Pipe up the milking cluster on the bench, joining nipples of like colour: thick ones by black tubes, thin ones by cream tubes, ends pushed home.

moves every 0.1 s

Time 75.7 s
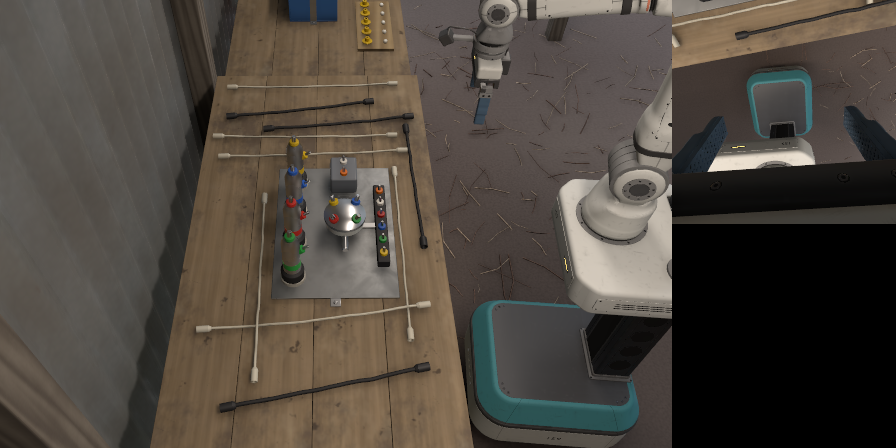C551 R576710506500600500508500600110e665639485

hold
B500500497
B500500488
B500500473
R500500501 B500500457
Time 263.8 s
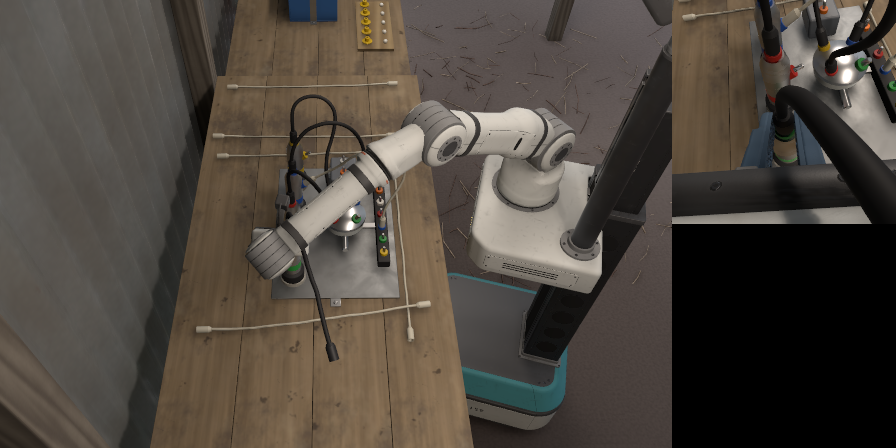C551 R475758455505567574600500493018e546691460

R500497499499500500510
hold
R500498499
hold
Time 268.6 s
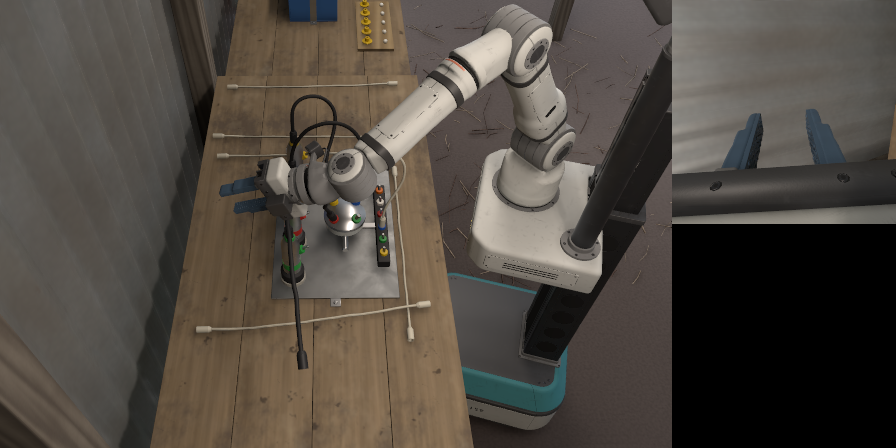C551 R454702429407537508537593501040e578653478

hold
hold
hold
hold
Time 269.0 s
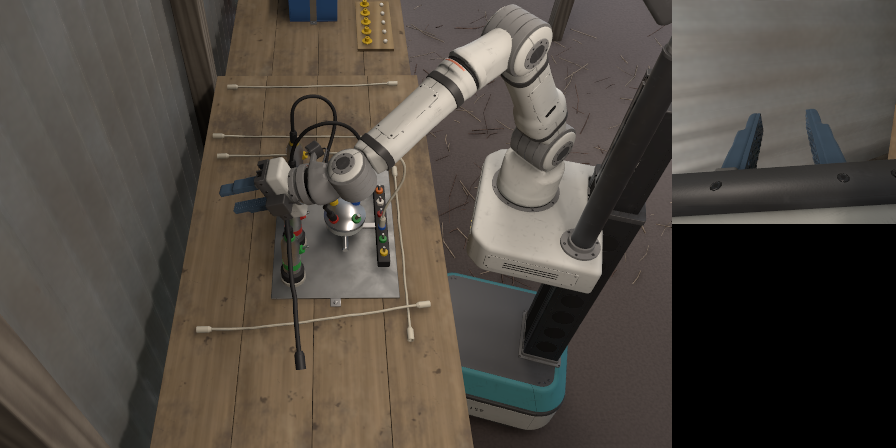C551 R454702429407537508537593501040e578653478

hold
hold
hold
hold
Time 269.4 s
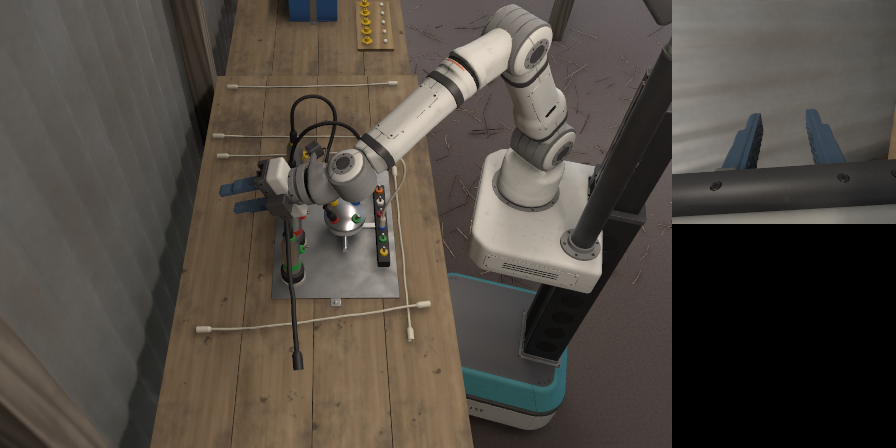C551 R454702429407537508537593501040e578653478

hold
hold
hold
hold
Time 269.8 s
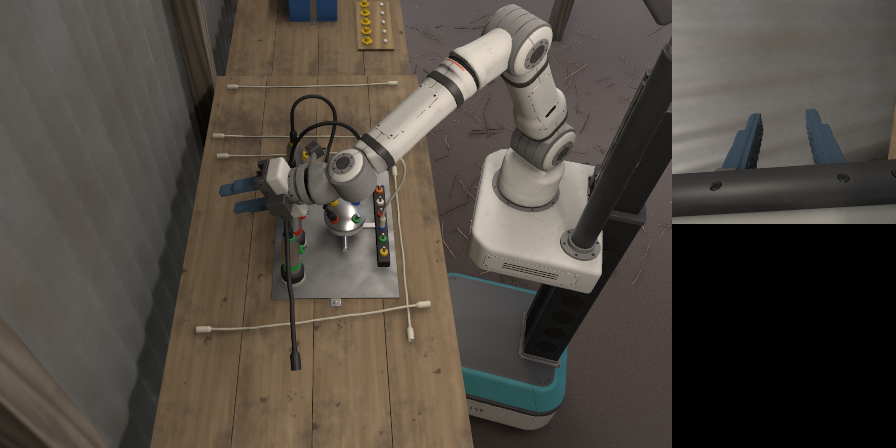C551 R454702429407537508537593501040e578653478

hold
hold
hold
hold
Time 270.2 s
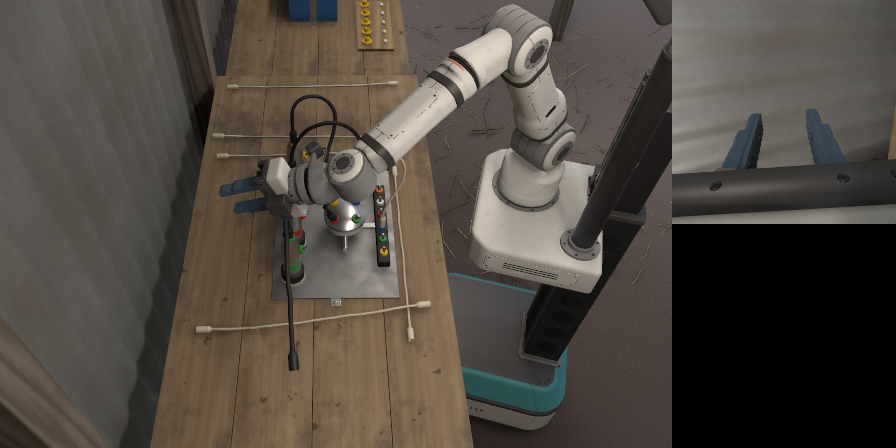C551 R454702429407537508537593501040e578653478

hold
hold
hold
hold
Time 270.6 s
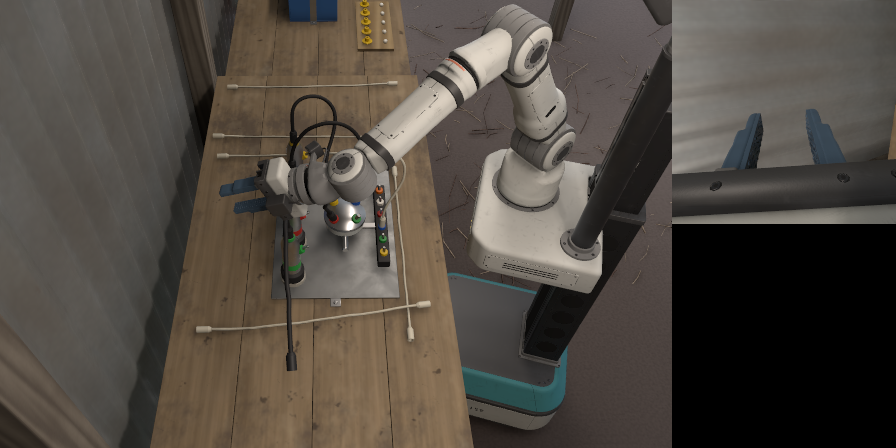C551 R454702429407537508537593501040e578653478

hold
hold
hold
hold
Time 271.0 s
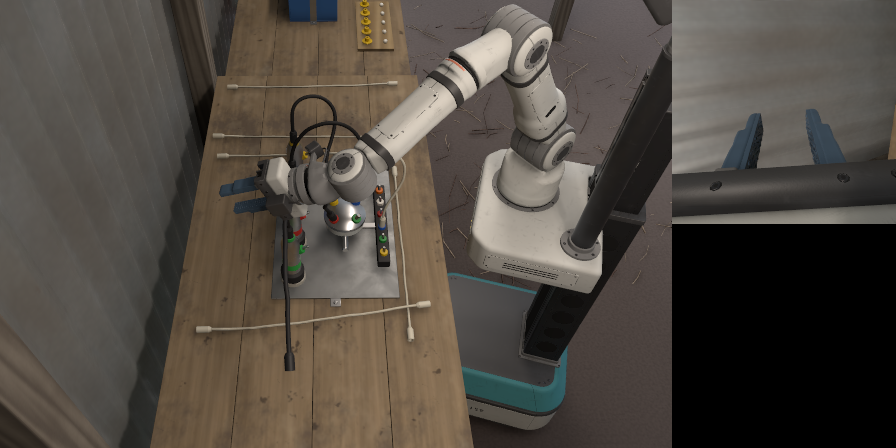C551 R454702429407537508537593501040e578653478

hold
hold
hold
hold
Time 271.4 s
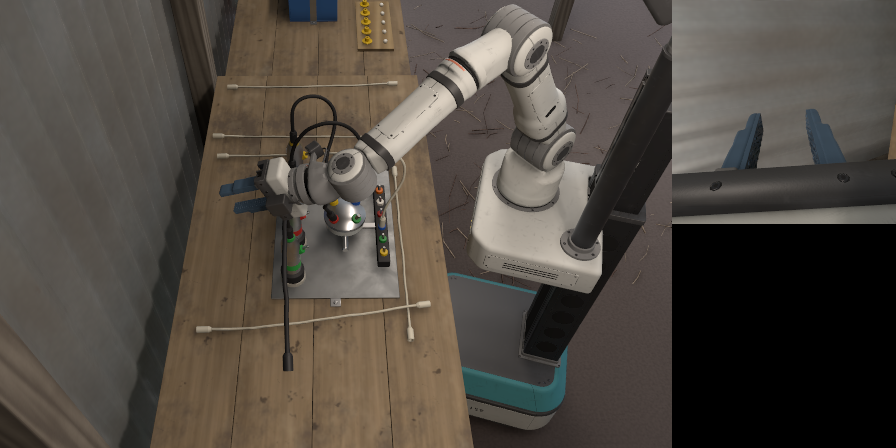C551 R454702429407537508537593501040e578653478

hold
hold
hold
hold
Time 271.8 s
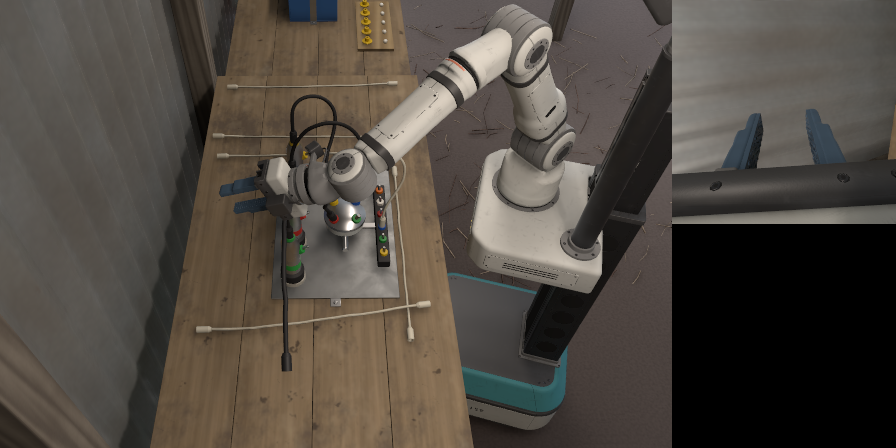C551 R454702429407537508537593501040e578653478

hold
hold
hold
hold
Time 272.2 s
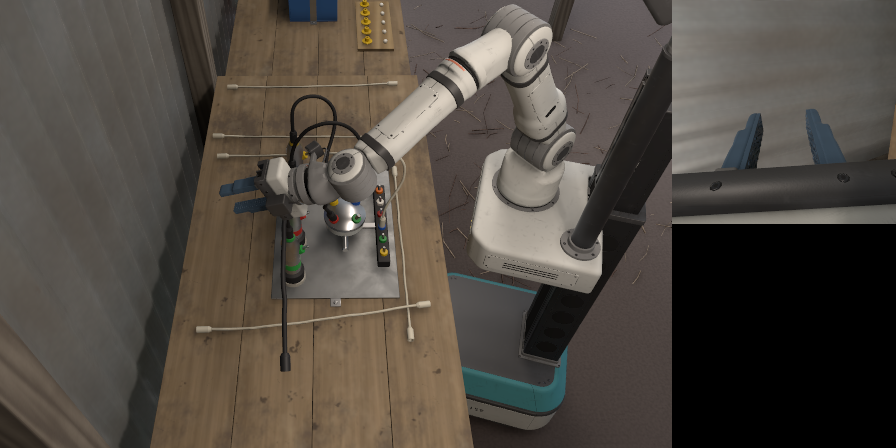C551 R454702429407537508537593501040e578653478

hold
hold
hold
hold
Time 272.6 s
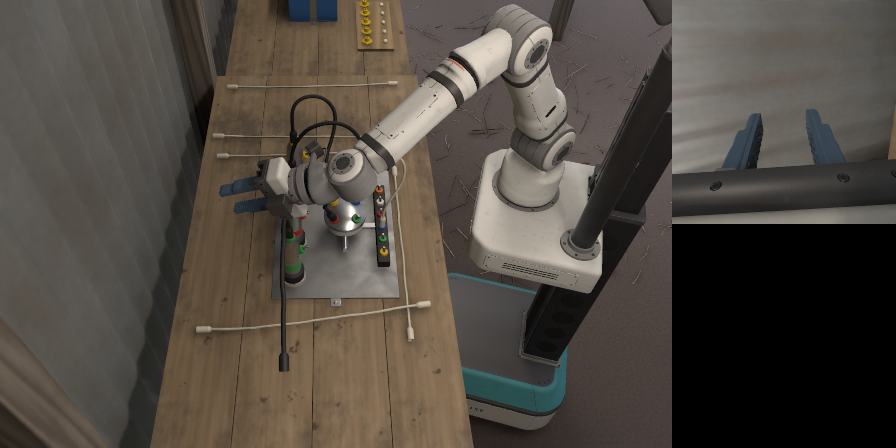C551 R454702429407537508537593501040e578653478

hold
hold
hold
hold
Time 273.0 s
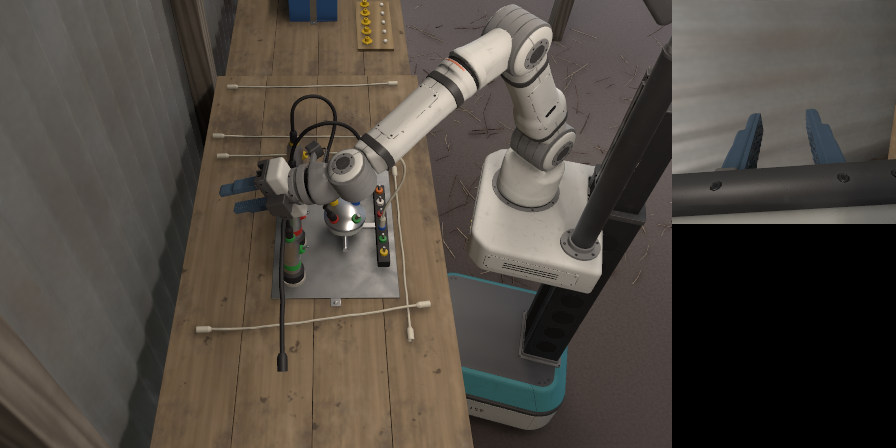C551 R454702429407537508537593501040e578653478

hold
hold
hold
hold
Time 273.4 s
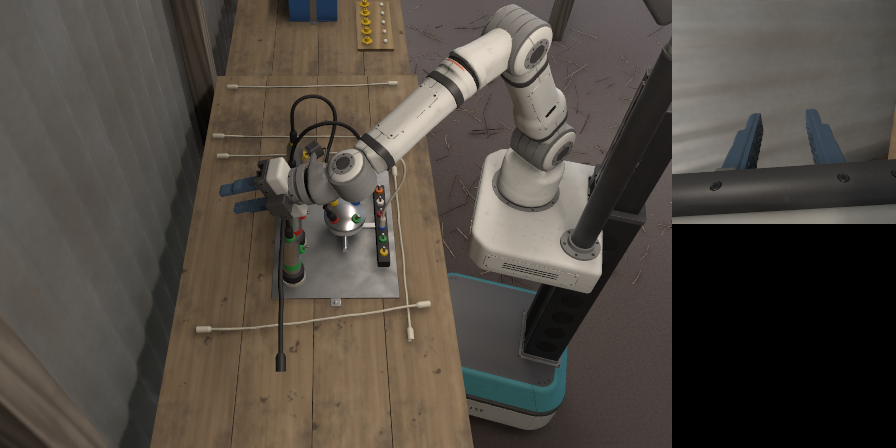C551 R454702429407537508537593501040e578653478

hold
hold
hold
hold
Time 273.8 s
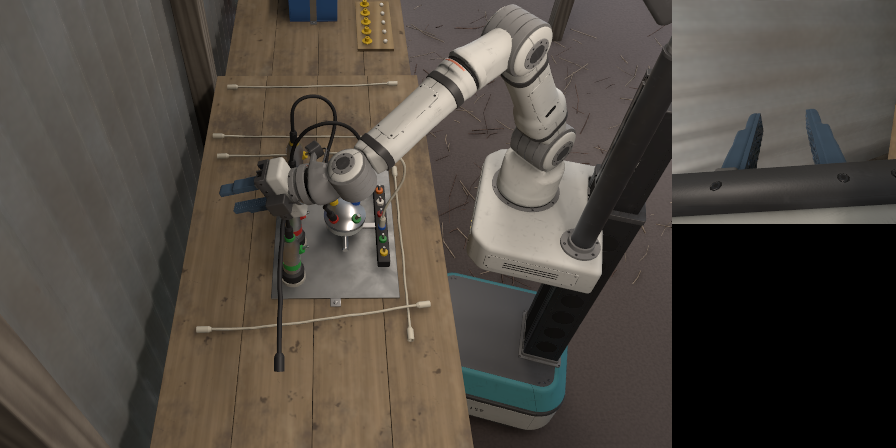C551 R454702429407537508537593501040e578653478

hold
hold
hold
hold
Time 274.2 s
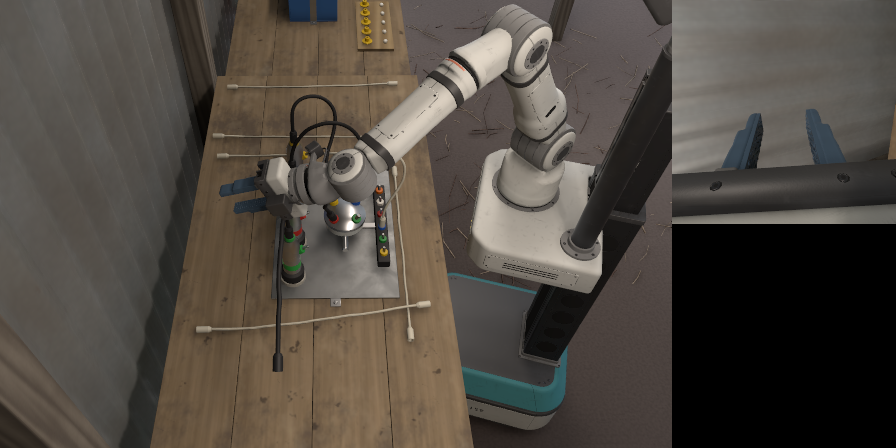C551 R454702429407537508537593501040e578653478

hold
hold
hold
hold
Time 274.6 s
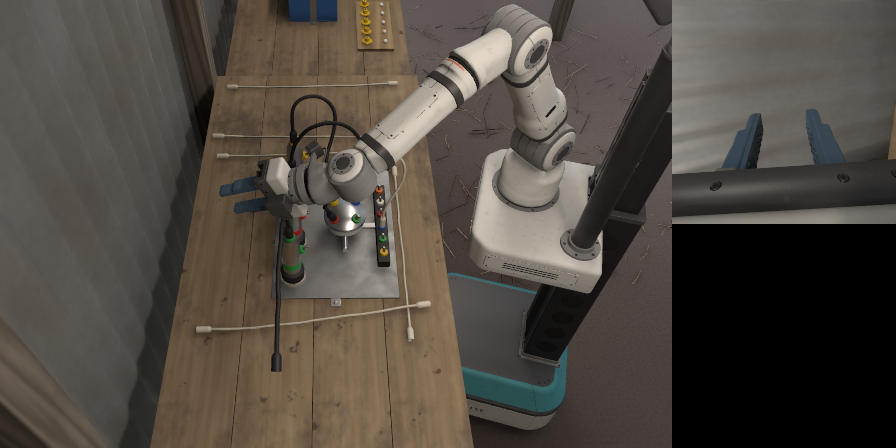C551 R454702429407537508537593501040e578653478

hold
hold
hold
hold
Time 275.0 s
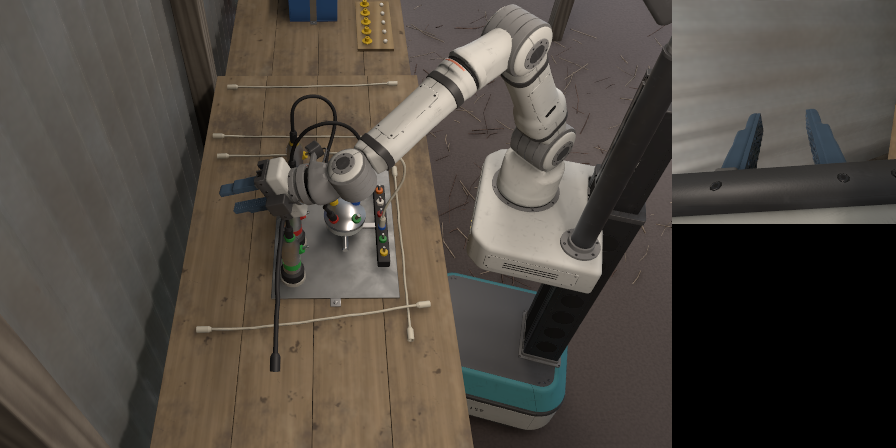C551 R454702429407537508537593501040e578653478

hold
hold
hold
hold
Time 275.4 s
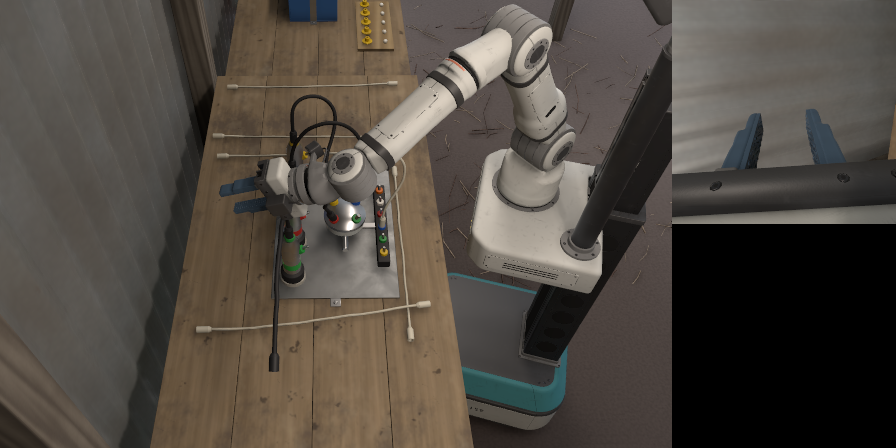C551 R454702429407537508537593501040e578653478

hold
hold
hold
hold
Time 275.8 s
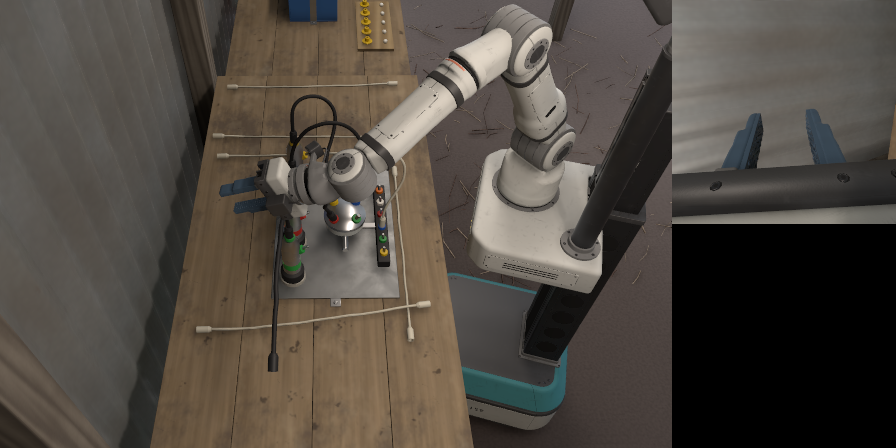C551 R454702429407537508537593501040e578653478

R509504490500498498507
R518508479500497496500
R524512469500495493500
R525516464501493490500
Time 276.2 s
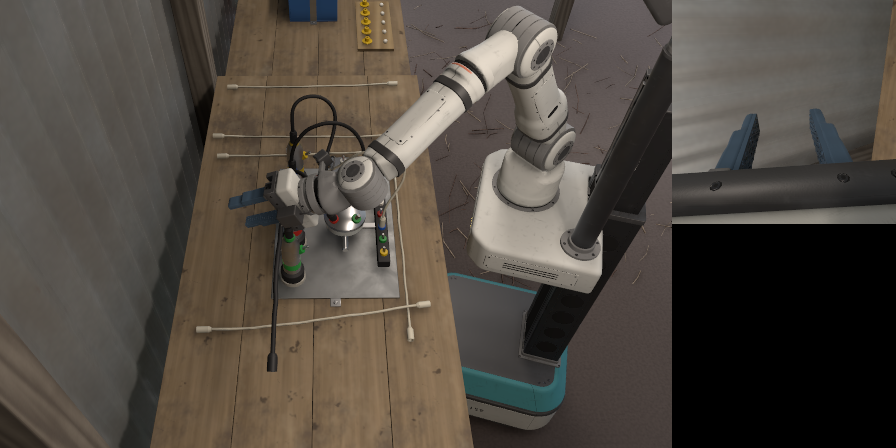C551 R460705421409542504542591503047e580653476

R525519461501491487500
R525520459501490486500
R523521460501489485500
R521523461501489485500
